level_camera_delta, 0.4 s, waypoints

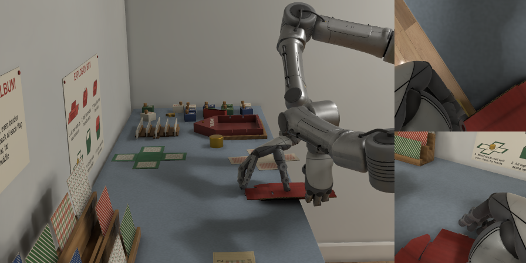R 170 566 1516, -9 90 -42, -99 -10 0, 104, tips 9 -10 133, 25 110 136, 7 112 135, -11 112 131. L 275 572 1440, 0 76 66, 0 -66 76, 0, tips 22 -48 87, 18 -58 136, 7 -47 80, -11 -43 71. Base. Camera 591, -1 26 97, 100 3 0

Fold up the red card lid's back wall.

R499509500500500503499t500500500i500502500m500500500r500500500 L470490515500501500500t500500500i501506498m500500500r500500500 B500500500
